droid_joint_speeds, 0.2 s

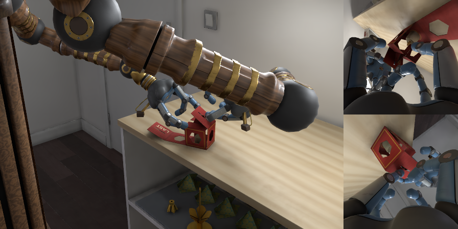R joints 44 66 -99 85 122 -64 -84, 635 -17 116, -28 77 -57, -20 54 82, 14, tips 0 0 178, 34 0 132, 0 34 132, -34 0 132. L joints 65 66 -119 117 66 -20 -13, 596 33 100, 34 -78 -53, -20 49 -85, 5, tips 0 50 179, 62 0 179, 0 25 123, -60 0 179. Torso joints 432. Base. Camera -297 -961 725, 57 71 -42, 77 -64 -2

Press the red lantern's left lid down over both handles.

[0.00, 0.00, 0.00, 0.00, 0.00, 0.00, 0.00, 0.92, 0.000, 0.000, 0.000, 0.000, 0.000, 0.000, 0.000, 0.000, 0.000, 0.000, 0.000, 0.000, -0.02, -0.03, -0.05, -0.06, -0.01, 0.05, -0.04, 0.98, 0.000, 0.000, 0.000, 0.000, 0.000, 0.000, 0.000, 0.000, 0.000, 0.000, 0.000, 0.000, 0.000, 0.000, 0.000, 0.00]
